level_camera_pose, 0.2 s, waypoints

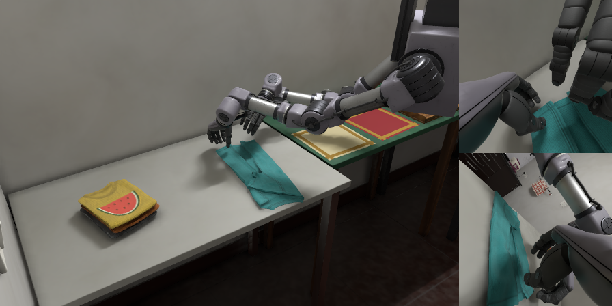R 76 813 1500, -45 85 -27, -15 -37 -92, 40, tips 15 20 124, 23 74 125, 5 75 126, -13 75 122, -34 75 109. L -33 860 1494, 10 99 5, 46 0 -89, 30, tips 15 -24 125, 22 -69 125, 5 -69 125, -13 -69 122, -33 -70 109. Base. Camera 1703, -1 52 85, 100 2 0
R519703625455585473485463408040t500500500i500500500m500500500r500500500l500500500 L492715623510599505546500411030t500500500i500500500m500500500r500500500l500500500 B500500500

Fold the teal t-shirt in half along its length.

Ri500500501l500500499 L492718624510599505546500411030t501500500
